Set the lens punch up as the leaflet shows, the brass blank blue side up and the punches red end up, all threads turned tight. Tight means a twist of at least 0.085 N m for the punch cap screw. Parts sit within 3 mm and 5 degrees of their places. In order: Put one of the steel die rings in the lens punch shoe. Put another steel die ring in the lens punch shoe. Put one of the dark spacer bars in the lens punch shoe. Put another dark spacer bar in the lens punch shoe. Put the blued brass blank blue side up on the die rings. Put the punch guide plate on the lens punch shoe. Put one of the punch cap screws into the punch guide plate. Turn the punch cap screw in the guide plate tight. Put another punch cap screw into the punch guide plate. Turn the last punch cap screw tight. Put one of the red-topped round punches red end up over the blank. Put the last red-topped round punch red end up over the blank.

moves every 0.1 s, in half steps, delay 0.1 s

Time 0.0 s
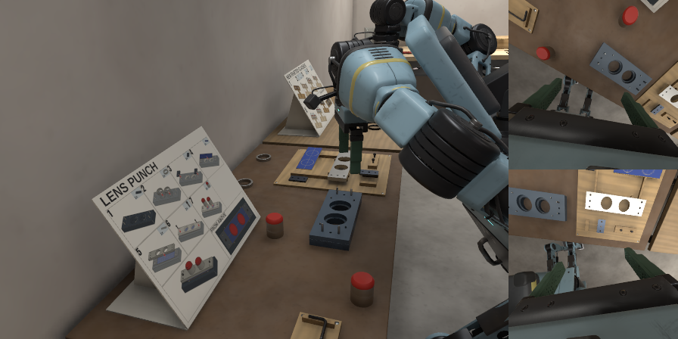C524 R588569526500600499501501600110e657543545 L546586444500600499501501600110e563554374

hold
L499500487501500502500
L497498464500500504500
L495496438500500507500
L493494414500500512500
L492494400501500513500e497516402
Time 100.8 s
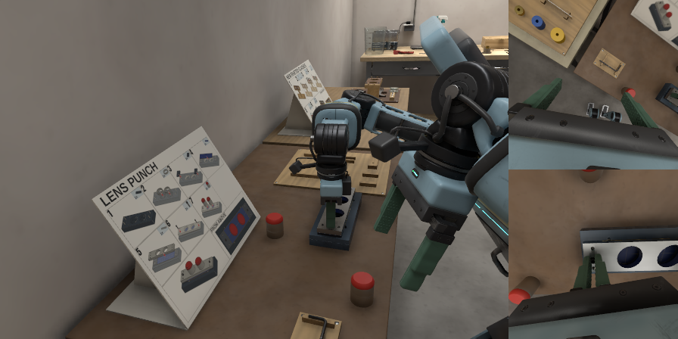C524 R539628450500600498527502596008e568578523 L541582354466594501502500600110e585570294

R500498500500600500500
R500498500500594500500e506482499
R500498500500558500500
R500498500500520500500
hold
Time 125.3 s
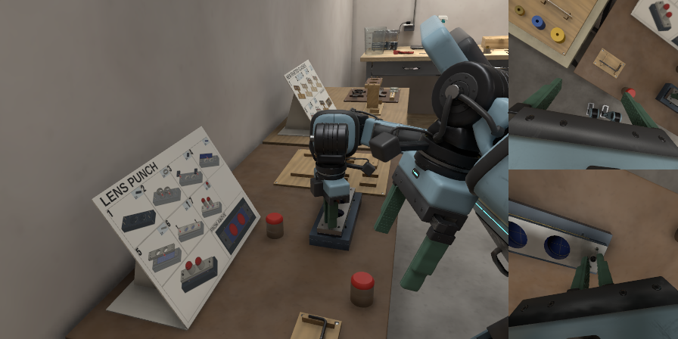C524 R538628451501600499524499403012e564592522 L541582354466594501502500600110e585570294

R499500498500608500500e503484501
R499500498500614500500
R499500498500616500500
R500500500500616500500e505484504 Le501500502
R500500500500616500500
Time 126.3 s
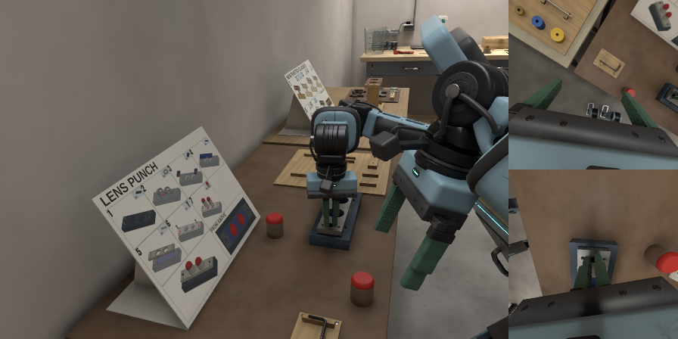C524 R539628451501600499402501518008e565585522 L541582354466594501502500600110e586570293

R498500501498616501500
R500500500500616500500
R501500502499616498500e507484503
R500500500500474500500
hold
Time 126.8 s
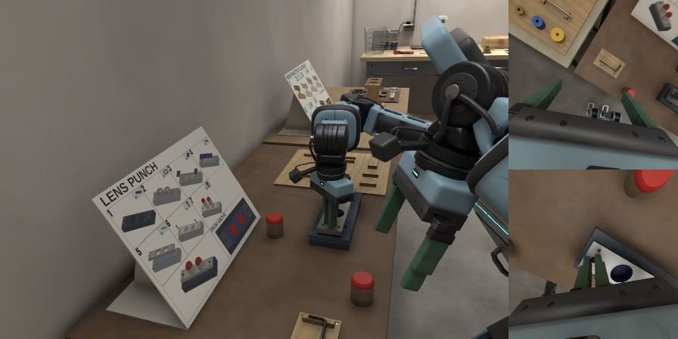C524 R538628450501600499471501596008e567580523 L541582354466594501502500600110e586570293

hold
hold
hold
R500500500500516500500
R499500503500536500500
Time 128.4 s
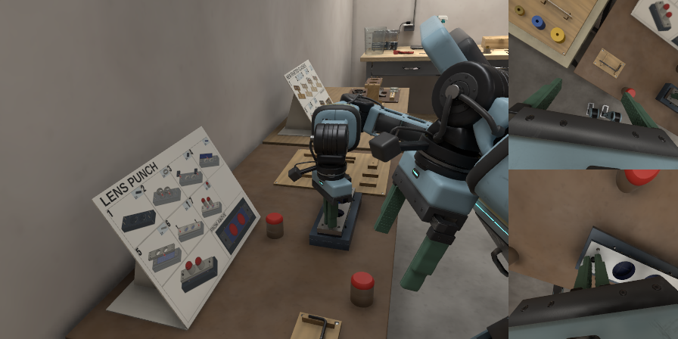C524 R538628451500600499471501596010e567581523 L541582354466594501502500600110e585570293

hold
hold
hold
R500500500500500500492
hold
hold
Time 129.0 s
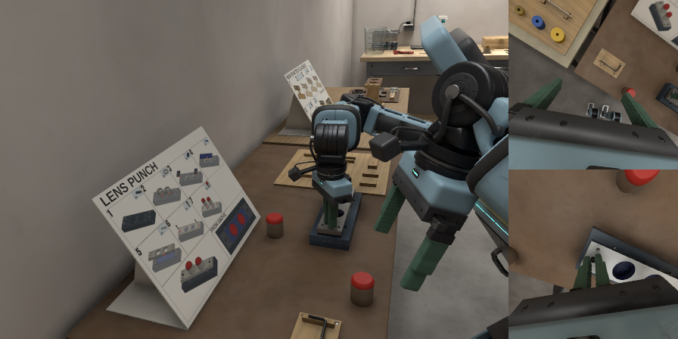C524 R538628450500600499471501596008e567581523 L541582354466594501502500600110e585570293

hold
R500500500500502500497
R500500500500506500500
R500500500500512500500
R500500500500514500500
R500500500500514500500
hold
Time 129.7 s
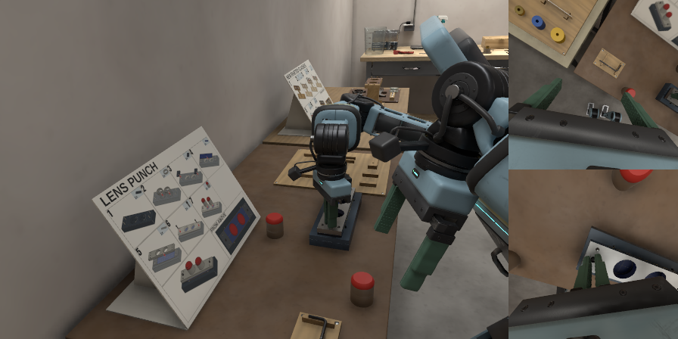C524 R538628451500600499478501597008e567581523 L541582354466594501502500600110e585570293

R500500500500504500504
hold
hold
hold
hold
R500500500500500500510
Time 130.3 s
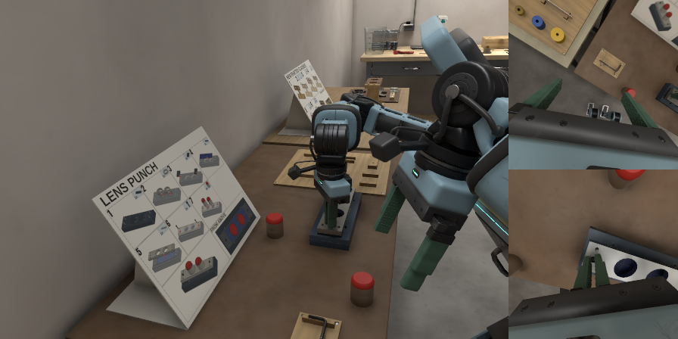C524 R538628451500600499481501598008e567581523 L541582354466594501502500600110e585570293

R500500500500500500507
hold
hold
hold
hold
R505482513
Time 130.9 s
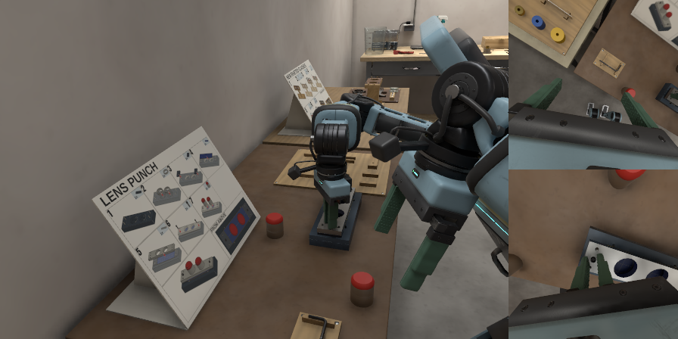C524 R538628451500600499481501598015e567581523 L541582354466594501502500600110e585570293

R515468529500504500500
R530474554500508500500
R543488579500512500515
R547496591499512498500e567510581
R548500592499512498500e573512575
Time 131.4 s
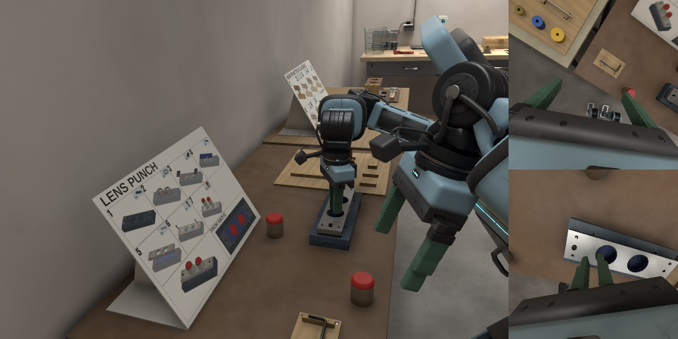C524 R544623462500600499487501599019e574580533 L541582354466594501502500600110e586570293

R548500592502512499500e579518574
R548500592502514499500e584520566
R548500592500514500500
R549500594500512500500
R549498594502512499500
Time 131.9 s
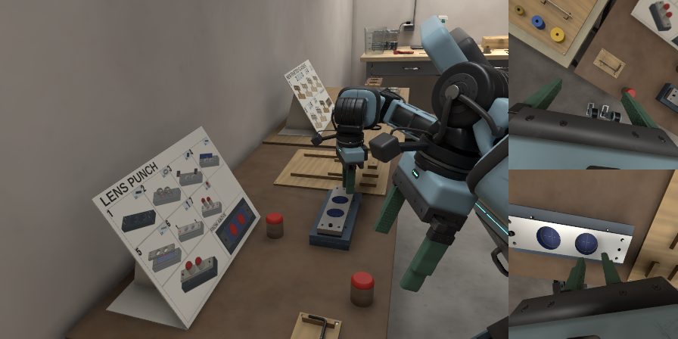C524 R558623488500600499499501600030e597586553 L541582354466594501502500600110e586570293

R548500592501512497500
R547500591501512497500
R546500593502514499500
R547500595502514499500
R549500594502512499500
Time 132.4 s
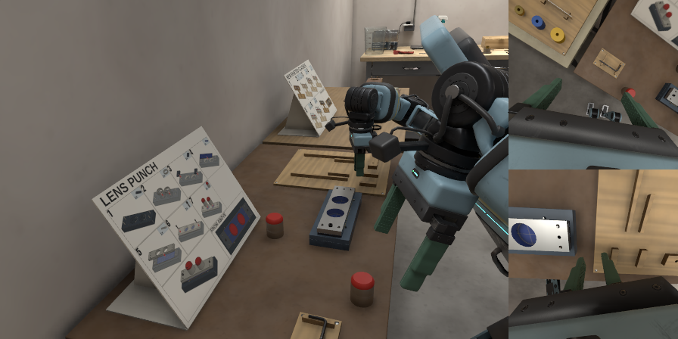C524 R571623514500600499511501599030e624596563 L541582354466594501502500600110e586570293

R548500592502512499500
R546500593502514499500e587520494 Le498500501
R546500593502514499500e587504490 Le498500501
R548500597502512499500e584498485
R549500594502512499500e578492482
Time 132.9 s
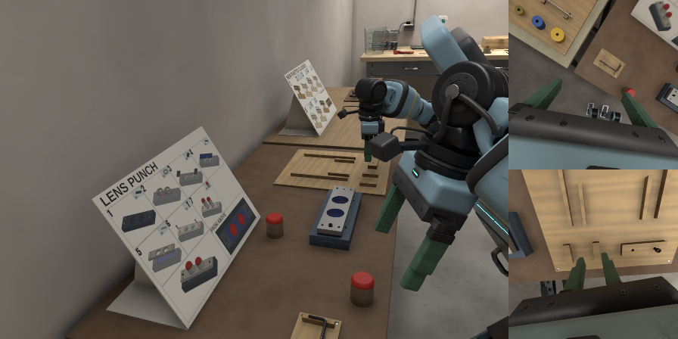C524 R584623539500600499524501597030e649603562 L541582354466594501502500600110e585570293

R548500592502514499500e574480479
R548504592503514501500e571462474
R543512584501512502500e561454473
R528524555e545464478
R514532527502502499500e524472486
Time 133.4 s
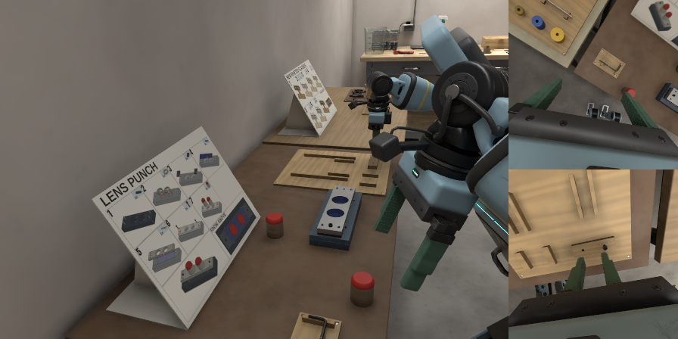C524 R597625564500600499535501594030e669596556 L541582354466594501502500600110e585570293

R503524510e512484493
hold
R500502500
hold
hold
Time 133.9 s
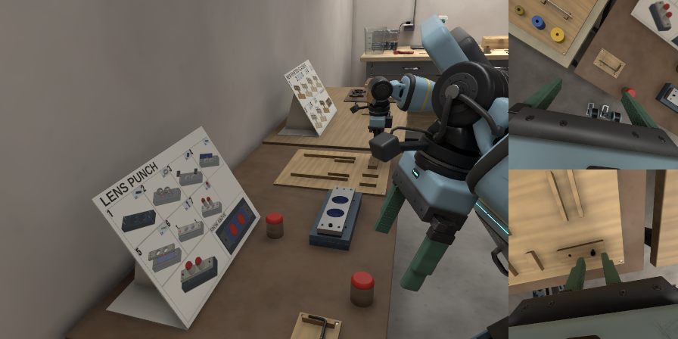C524 R599629568500600500536500593030e673592554 L541582354466594501502500600110e585570293

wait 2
R498504501e499490498
R497506502e501484497
R496506505e499486498
R498506504e499488498
R498508504
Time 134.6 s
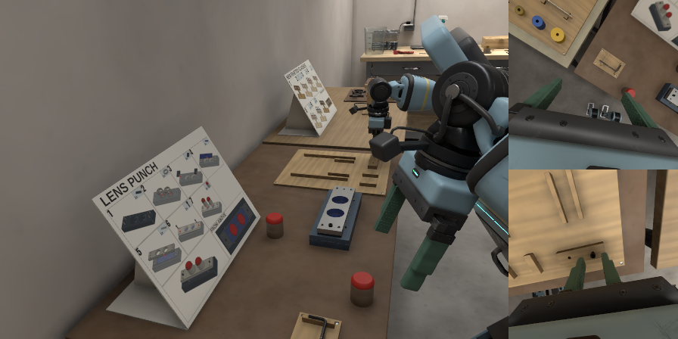C524 R598630568501600500536500593030e673589554 L541582354466594501502500600110e585570293

R497508502
R498508501
R500510500
R500510500
R500506500
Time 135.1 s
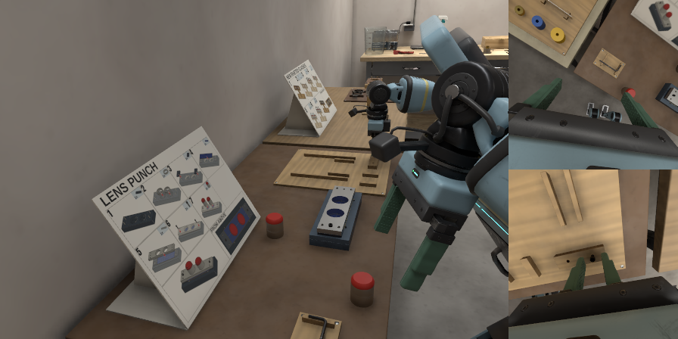C524 R598633569500600500536500593030e672589554 L541582354466594501502500600110e585570293

hold
hold
R500500500500500500470
hold
hold
hold
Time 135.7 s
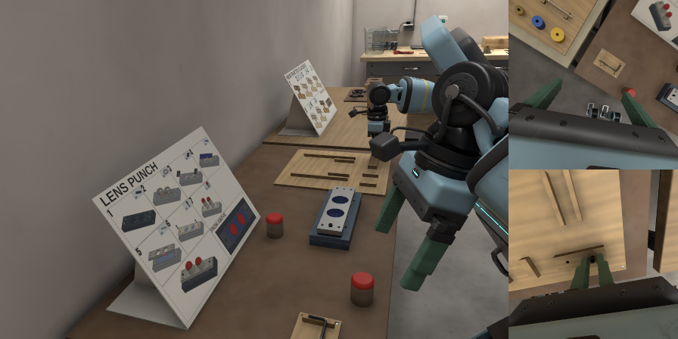C524 R598633569500600500536500593009e673589554 L541582354466594501502500600110e585570293

hold
hold
R500478500
R499452498
R493432488500492500500e488472500
R485426474500480500500e485448495
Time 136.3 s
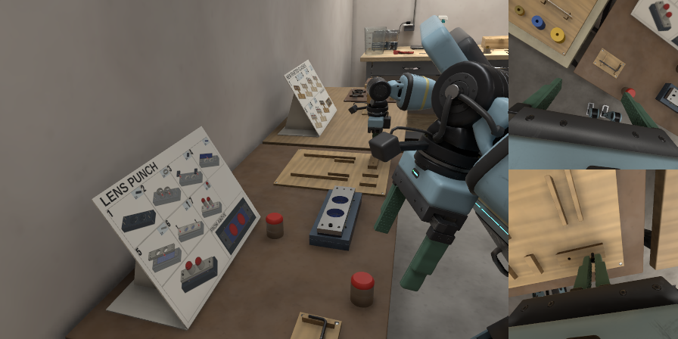C524 R598628569500600500536500593008e672588554 L541582354466594501502500600110e585570293

R470448450500454500500e479448496
R457476428500428500500e470466504
R450494416498416501500e457488514
R449500411498416501500e445506521
R448500410498416501500e436506522
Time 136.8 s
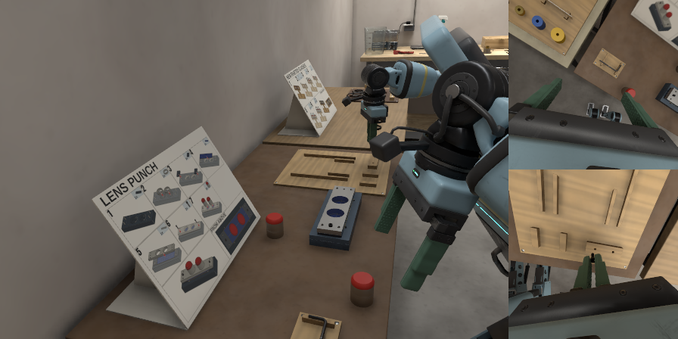C524 R589617553500600501486499599008e664578555 L541582354466594501502500600110e585570293

R450498413499418498500e431494518
R457500423499428498500e437488512
R463500434498438501500e438508514
R464498440498446501500e427532518
R469500448500452500500e431528513
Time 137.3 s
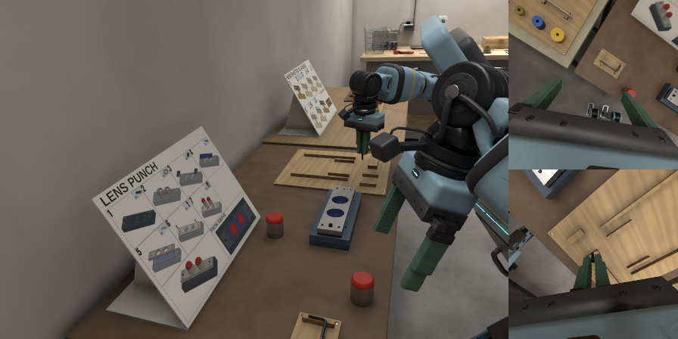C524 R577617531500600500424500565008e646579560 L541582354466594501502500600110e585570294

R474502457500458500500e460486499
R478498459498462501500e481444483
R477496458498462501500e485424474
R467498445498448501500e470410462
R456498426500430500500e446412456
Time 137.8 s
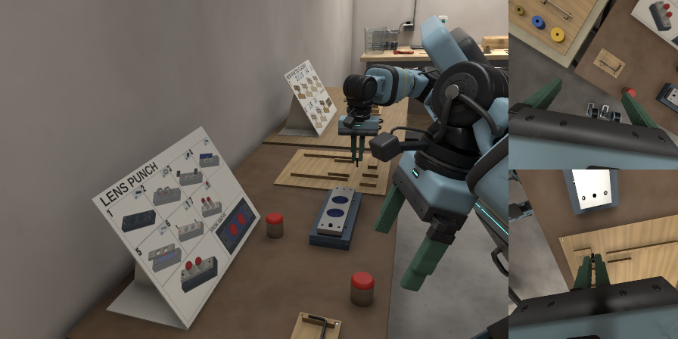C524 R570617519500600500404500529008e635572558 L541582354466594501502500600110e585570294

R452500419500420500500e430432458
R454504423498420501500e430454460
R467514441497442502500
R481524465498472501500
R491520485498490501500
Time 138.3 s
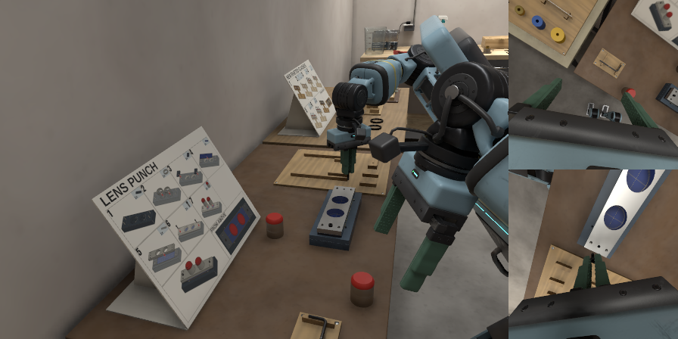C524 R559618499501600500407501464008e618555547 L541582354466594501502500600110e585570294

hold
hold
hold
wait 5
R498502501
R497504502501500502500
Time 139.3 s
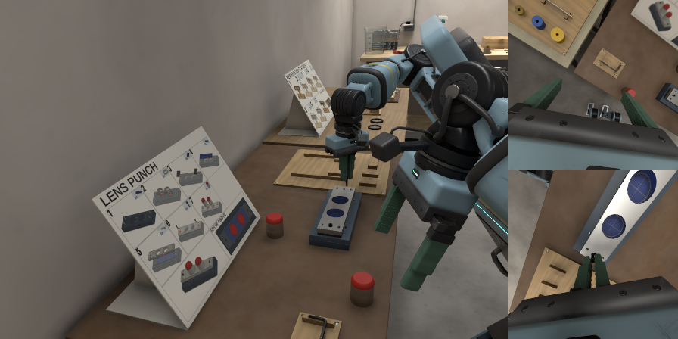C524 R558621497500600499408500460008e616555546 L541582354466594501502500600110e585570293

R494506506
R494506506
R496506505
R497506502
R498506501
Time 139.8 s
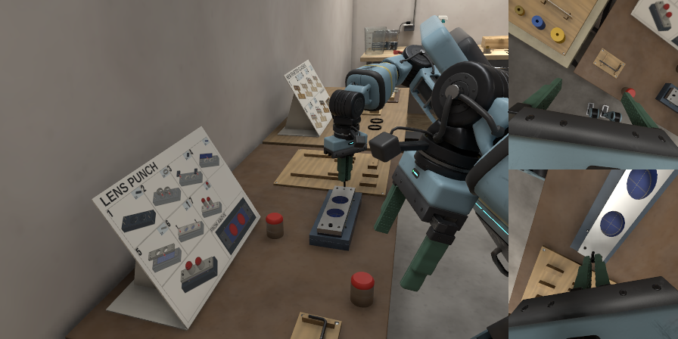C524 R556622498500600500408500460008e615555546 L541582354466594501502500600110e585570293

R500508500
R500510500
R500510500
R502510499
R502510499
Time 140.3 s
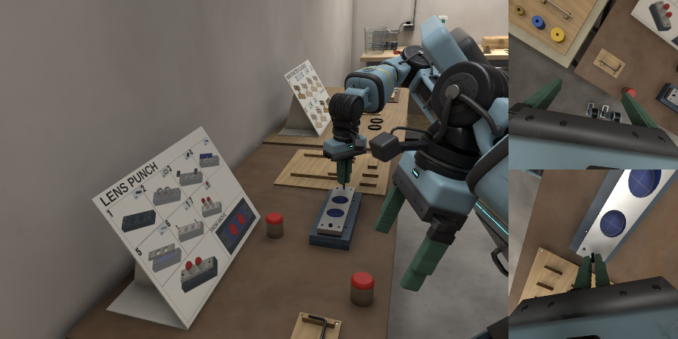C524 R556624498500600500408500460008e615556547 L541582354466594501502500600110e585570293

R500510500
R498510501
R500512500
R500512500
R500508500
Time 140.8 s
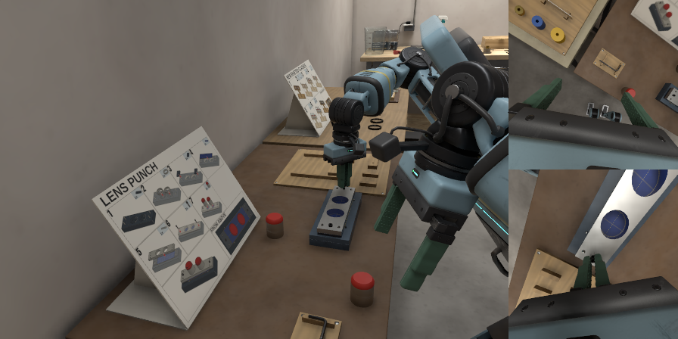C524 R556627498500600500408500460008e614557547 L541582354466594501502500600110e585570293

hold
R500500500
hold
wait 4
R500500500501544502500
R500500500501586502500
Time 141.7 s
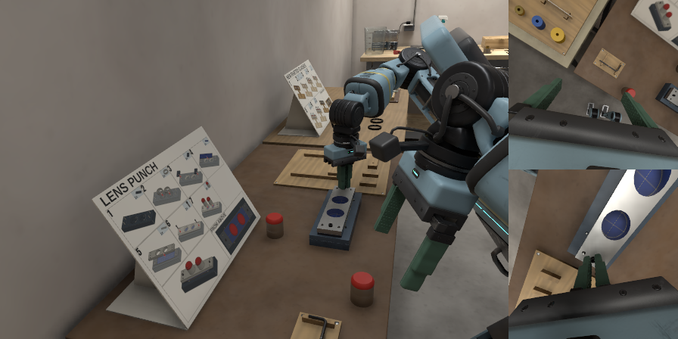C524 R556628498500600500408500460008e614557547 L541582354466594501502500600110e585570293

R501500502500598500500
R501500502500602500500
R501500502500602500500e505460469
R503500501500602500500
R503498501500600500500e503480482
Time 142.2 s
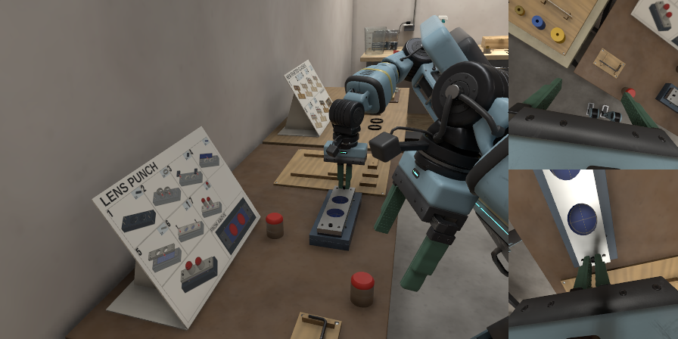C524 R556628498500600500412500547008e615549541 L541582354466594501502500600110e585570293

R503498501500600500500e501492490
R503498501500602500500e499496494
R502498499500602500500e498498497
R502498499500602500500e499500498
R502498499500600500500e500500500
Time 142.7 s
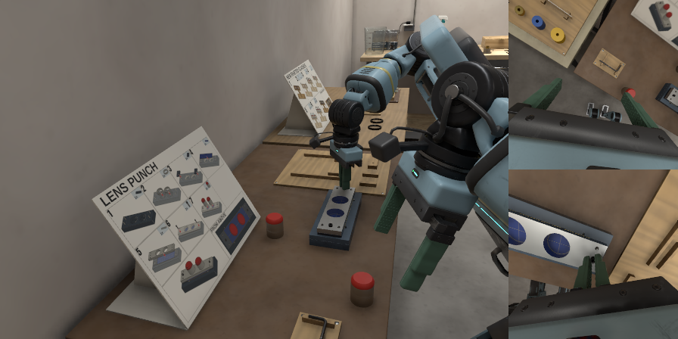C524 R557628498501600500489500599008e616545538 L541582354466594501502500600110e585570293

R502498499500598500500e500500500
R502498499500598500500e501498497
R502498499499598498500e500502500
R502498499500594500500e502498499
R502498499500562500500
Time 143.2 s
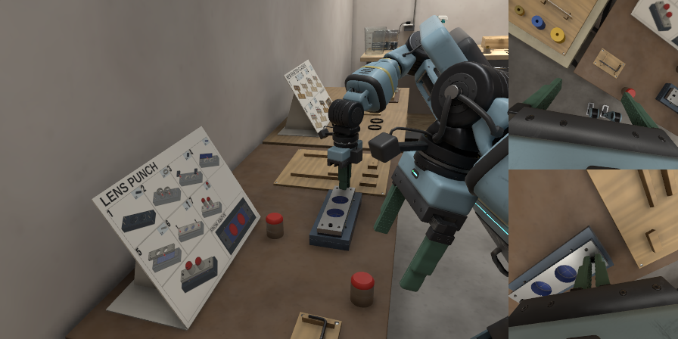C524 R556628498501600499574500567008e616545538 L541582354466594501502500600110e585570293

R502498499500524500500
hold
hold
R500496500500450500510e495544538
R498496501501402502507
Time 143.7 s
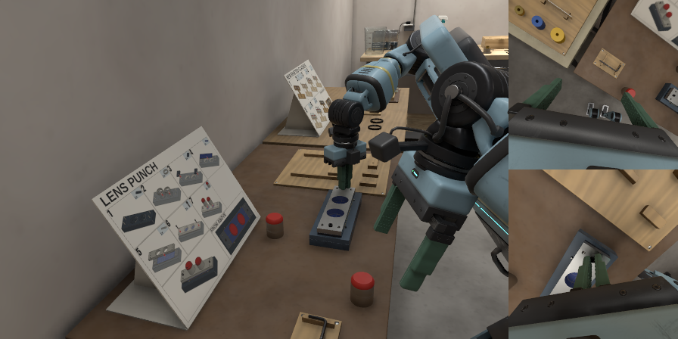C524 R556628498501600499590500543008e616544537 L541582354466594501502500600110e585570293

R498498504501386502500
R498500501500384500500
R499500498499386498500
R500500500500386500500
R500500500500384500500
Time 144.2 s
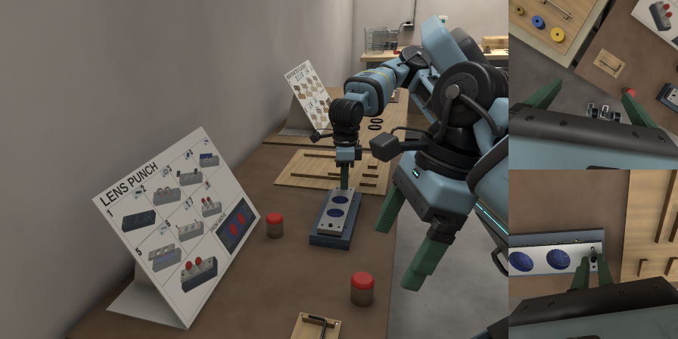C524 R556628498500600499510501599015e614557547 L541582354466594501502500600110e585570293

R502502499500386500500
R499500498500386500500
R499500498502386499500
R500500500500384500500
R500500500500384500500
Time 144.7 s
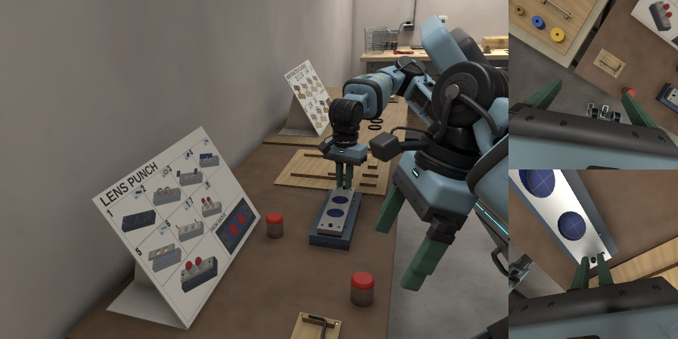C524 R556628498500600499417501555015e612564551 L541582354466594501502500600110e585570293

R500500500500386500500
R500500500500386500500
R500500500500384500500
R500502500500386500500
R500500500500386500500e494518506
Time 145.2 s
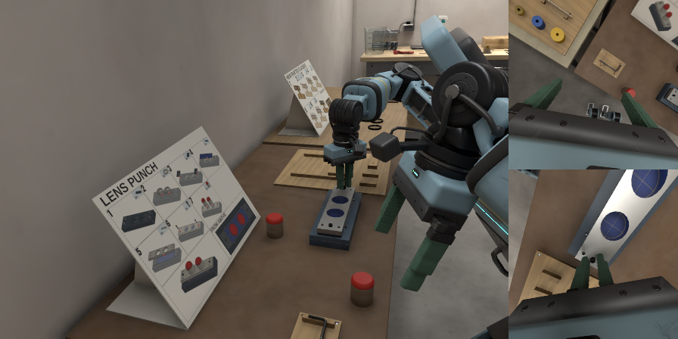C524 R556628498500600499413500451015e611568552 L541582354466594501502500600110e585570293

R500500500500386500500
R500500500500384500500
R500500500500384500500
R499502498500386500500
R499502498500402500485
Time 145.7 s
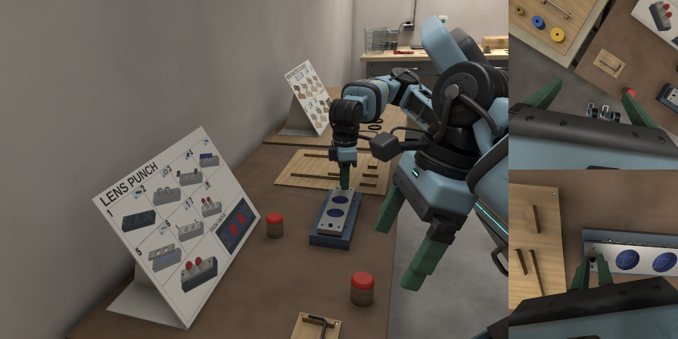C524 R556628498500600499504499400015e610572554 L541582354466594501502500600110e585570293

R500500500500482500500e500508504
R502500499498570501500
R502500499500608500500
R502500499499616498500
R502500496499618498500
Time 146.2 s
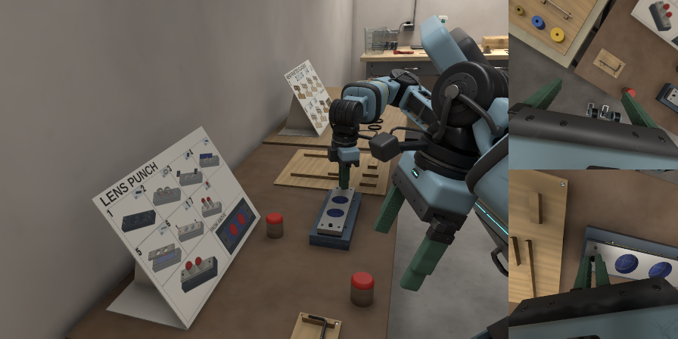C524 R556628498500600500498500400009e610572554 L541582354466594501502500600110e585570294

R502500496500618500500
R502500496500616500500e502490496
R501500495498616501500
R501500495498616501500
R501500495498616501500
